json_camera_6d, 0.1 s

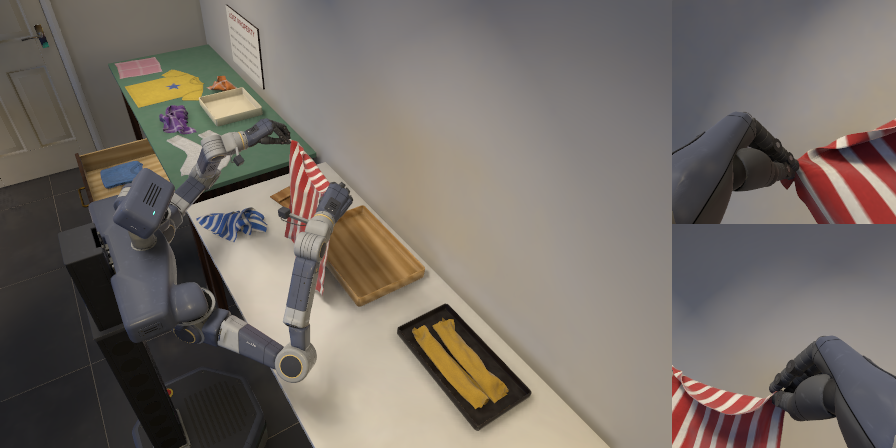R -10 -97 1373, 2 -27 96, 55 -80 -24, 0, tips 14 41 125, 23 49 125, 4 48 126, -13 47 122, -28 49 110. L -163 -275 1575, 73 19 66, -52 78 34, 0, tips 14 -43 125, 23 -47 125, 3 -55 127, -13 -47 122, -27 -48 109. Base. Camera 2159, 0 -75 -66
{"right": {"position": [-0.010, -0.097, 1.373], "rotation": [-0.837, -0.531, -0.127, 0.546, -0.803, -0.237], "gripper": 0.000, "thumb": [0.014, 0.041, 0.125], "index": [0.023, 0.049, 0.125], "middle": [0.004, 0.048, 0.126], "ring": [-0.013, 0.047, 0.122], "little": [-0.028, 0.049, 0.110]}, "left": {"position": [-0.163, -0.275, 1.575], "rotation": [0.451, 0.590, -0.669, -0.518, 0.784, 0.342], "gripper": 0.000, "thumb": [0.014, -0.043, 0.125], "index": [0.023, -0.047, 0.125], "middle": [0.003, -0.055, 0.127], "ring": [-0.013, -0.047, 0.122], "little": [-0.027, -0.048, 0.109]}, "base": [0.000, 0.000, 0.000]}

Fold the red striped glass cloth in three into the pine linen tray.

{"right": {"position": [-0.014, -0.097, 1.369], "rotation": [-0.840, -0.529, -0.125, 0.543, -0.805, -0.241], "gripper": 0.000, "thumb": [0.016, 0.060, 0.117], "index": [0.020, 0.040, 0.121], "middle": [0.004, 0.042, 0.123], "ring": [-0.013, 0.047, 0.122], "little": [-0.028, 0.049, 0.110]}, "left": {"position": [-0.167, -0.275, 1.571], "rotation": [0.451, 0.591, -0.669, -0.514, 0.785, 0.347], "gripper": 0.000, "thumb": [0.017, -0.065, 0.118], "index": [0.020, -0.037, 0.121], "middle": [0.004, -0.045, 0.122], "ring": [-0.013, -0.047, 0.122], "little": [-0.027, -0.048, 0.109]}, "base": [0.009, 0.000, -0.001]}
